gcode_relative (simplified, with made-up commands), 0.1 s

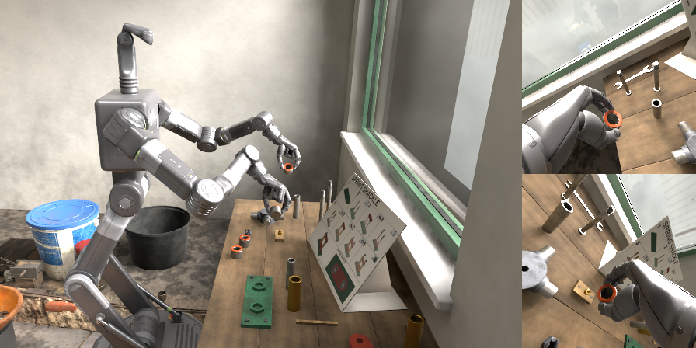R 509 -139 108, 0 -33 -94, 99 -12 4, 33, tips 15 21 124, 24 68 125, 6 70 124, -10 43 56, -22 42 51. L 598 139 184, 4 -19 -98, -100 3 -4, 34, tips 15 -20 124, 24 -69 125, 6 -69 125, -10 -43 56, -22 -42 51. Base. Camera 296 -1535 739, 10 94 -33, 99 -10 3

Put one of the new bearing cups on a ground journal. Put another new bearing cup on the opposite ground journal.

T1 G91 G1 X-6.1 Y6.6 Z-4.0 A-4.0 B0.3 C-0.6 S17.8
T2 G91 G1 X-5.4 Y-6.1 Z6.6 A3.3 B-0.3 C-0.4 S19.4
